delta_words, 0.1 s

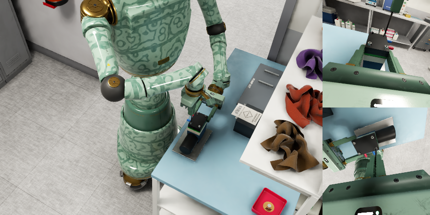R 132 1105 886, 1 100 0, -54 0 -84, 3. L 185 1196 935, -47 19 -86, -88 1 48, 56. Base. Camera 1296, 1 77 63, 100 -1 0

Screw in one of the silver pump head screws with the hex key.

R right 1 down 1 away 1 cw 28 close 3 L right 0 tipaway 0 close 11 B500500500
